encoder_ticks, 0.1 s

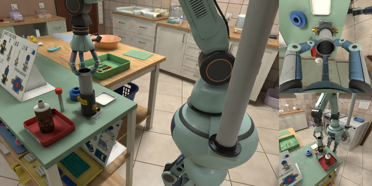R joints -8 21 98 1 56 -128, 491 72 1065, 0 2 -100, -71 70 1, 49, tips 0 -32 146, 28 16 146, -29 17 146. Torso joints 312. Base. Camera 52 662 1391, 26 -81 -52, -94 -34 5
1959,2290,3164,2055,2680,594,49,0,-32,146,28,16,146,-29,17,146,312,0,0,2048

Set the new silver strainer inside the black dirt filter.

1960,2302,3173,2055,2660,593,34,0,-18,142,11,7,139,-12,6,139,312,0,0,2048
